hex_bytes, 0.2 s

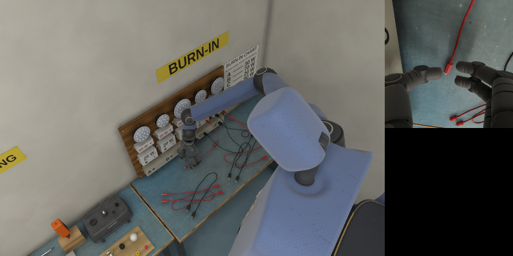R -140 1386 998, -11 99 -6, 73 4 -68, 22, tips 0 -23 158, 15 22 160, -15 22 160. Base. Camera 1424, -6 73 68, 100 8 0

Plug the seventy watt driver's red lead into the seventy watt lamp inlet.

8267FB8B380B81288BDAC800800800800800800800800800800800800
